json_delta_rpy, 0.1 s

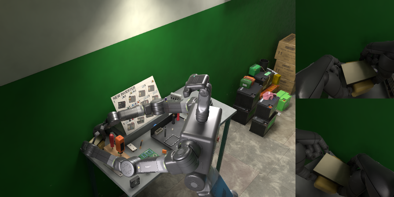R 673 -71 61, 2 14 -99, 99 -13 0, 36, tips 11 11 124, 13 79 125, 7 46 69, -10 40 58, -21 40 53. L 678 3 55, -7 -65 -76, -99 10 0, 34, tips 11 -14 124, 13 -82 125, 6 -45 63, -10 -42 56, -22 -42 51. Base. Camera -134 1111 1375, 29 -77 -57, -94 -35 -1

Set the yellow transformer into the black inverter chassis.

{"right": {"position": {"x": 0.6, "y": -0.2, "z": 3.8}, "grip": 0.22}, "left": {"position": {"x": 0.4, "y": 0.2, "z": 3.5}, "grip": 0.20}}
